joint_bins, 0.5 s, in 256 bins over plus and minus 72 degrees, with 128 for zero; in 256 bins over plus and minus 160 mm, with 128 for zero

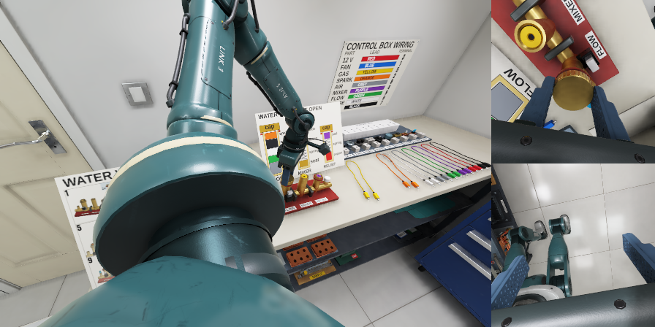R joints -6 124 35 121 -47 93 -136, 308 -280 368, 0 0 -100, 0 -100 0, 110. L joints -19 134 -21 115 -54 40 136, 335 446 128, -1 -1 -100, -77 -64 1, 43. Torso joints 412. Base. Head 71 38. Camera 58 81 532, 26 74 -62, 95 -33 0

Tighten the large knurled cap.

128 128 128 128 128 128 128 255 138 110 133 128 106 145 37 79 128 128 128 128 128 128
